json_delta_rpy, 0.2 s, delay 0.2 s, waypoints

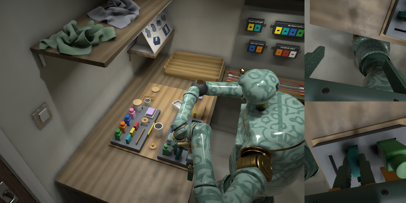R 423 120 72, 0 0 -100, 100 0 0, 15. L 318 266 230, 0 0 -100, 0 -100 0, 110. Base. Camera 267 797 1058, 29 -68 -67, -93 -37 -3

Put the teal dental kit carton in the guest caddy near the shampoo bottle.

{"right": {"position": {"x": -0.5, "y": 0.5, "z": -3.5}, "grip": 0.12}, "left": {"position": {"x": -0.2, "y": -0.2, "z": -0.8}}, "base": {"forward": 0.1, "left": 0.1, "turn_left": 0.0}}
